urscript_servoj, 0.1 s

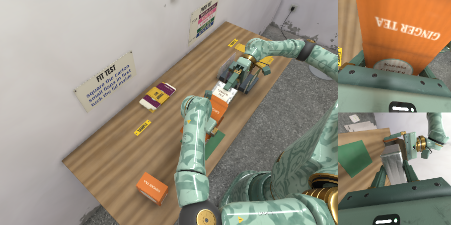R joints 78 40 -65 108 -79 53 -142, 465 6 267, 0 93 -36, 0 36 93, 44. L joints 109 49 -98 108 132 -84 171, 466 157 185, 0 -35 -94, -100 0 0, 103. Torso joints 318. Base. Camera 320 523 847, 36 -42 -83, -76 -65 0
servoj([1.3527, 0.6994, -1.1263, 1.8861, -1.3795, 0.9318, -2.4735]) # right
rq_move(154) # right
servoj([1.8981, 0.8629, -1.7083, 1.8919, 2.3125, -1.4698, 2.9761]) # left
rq_move(17) # left
set_torso([0.318])
set_base([0.000, 0.000, 0.0000])

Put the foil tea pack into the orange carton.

servoj([1.3341, 0.6356, -1.1486, 1.8586, -1.4038, 0.8931, -2.4651]) # right
rq_move(160) # right
rq_move(25) # left
set_base([0.000, 0.000, 0.0001])
